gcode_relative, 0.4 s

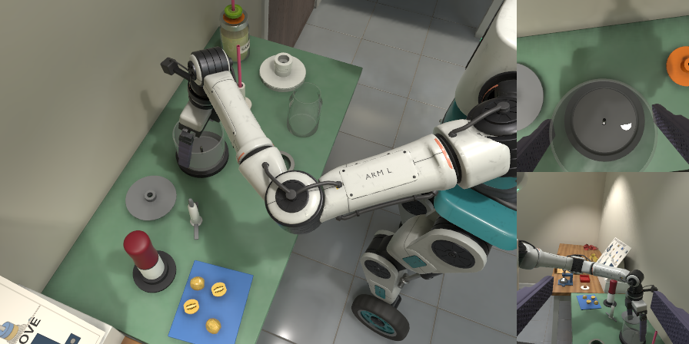R 373 -109 473, 0 99 -13, 100 0 -1, 128. L 578 344 71, 21 5 -98, 25 -97 1, 128. Base. Camera 125 742 897, 30 -42 -86, -82 -58 0

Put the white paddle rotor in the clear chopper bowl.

T2 G91 G1 X-10.3 Y0.1 Z28.9 A0.1 B0.7 C0.3 S128.0
